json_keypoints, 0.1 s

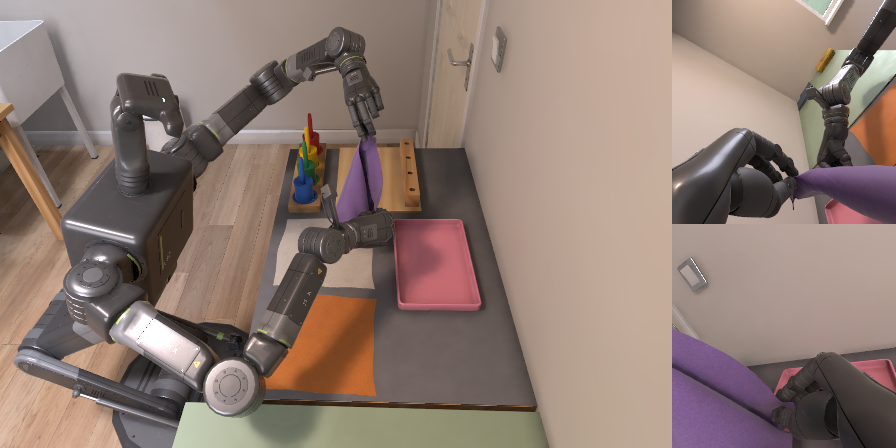R 587 107 172, -4 88 -47, 100 8 6, 0, tips 15 44 125, 22 53 126, 4 49 126, -12 46 122, -28 49 109. L 561 190 339, 40 -34 -85, -4 92 -39, 0, tips 20 -49 121, 26 -59 126, 5 -45 121, -10 -43 56, -22 -41 51. Base. Camera 633 -726 891, -12 73 -67, 99 14 -4
{"right": {"points": [591.4, 0.9, 229.0, 576.7, 105.8, 171.7, 596.7, 107.3, 173.0], "thumb": [15.5, 43.6, 124.6], "index": [22.0, 52.9, 126.4], "middle": [4.5, 49.2, 125.8], "ring": [-12.2, 46.3, 122.0], "little": [-27.9, 49.3, 109.4]}, "left": {"points": [513.2, 230.7, 440.6, 560.9, 198.8, 334.7, 561.7, 180.4, 342.5], "thumb": [19.6, -49.3, 121.3], "index": [26.4, -58.8, 126.0], "middle": [5.1, -45.2, 121.4], "ring": [-10.2, -42.7, 56.1], "little": [-22.3, -41.4, 51.0]}, "base": [0.0, 0.0, 0.000]}

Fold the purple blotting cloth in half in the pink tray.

{"right": {"points": [591.1, -4.4, 249.5, 578.2, 93.9, 181.2, 598.1, 95.5, 182.7], "thumb": [19.2, 76.8, 106.9], "index": [19.0, 31.8, 116.6], "middle": [5.4, 38.2, 119.8], "ring": [-12.2, 46.4, 122.0], "little": [-27.8, 49.3, 109.4]}, "left": {"points": [516.1, 232.2, 442.2, 562.5, 204.3, 334.6, 565.7, 186.2, 342.5], "thumb": [19.6, -71.3, 108.7], "index": [20.6, -40.2, 118.1], "middle": [5.3, -38.4, 117.0], "ring": [-10.3, -42.9, 55.9], "little": [-22.0, -41.4, 50.9]}, "base": [0.1, 0.0, 0.000]}
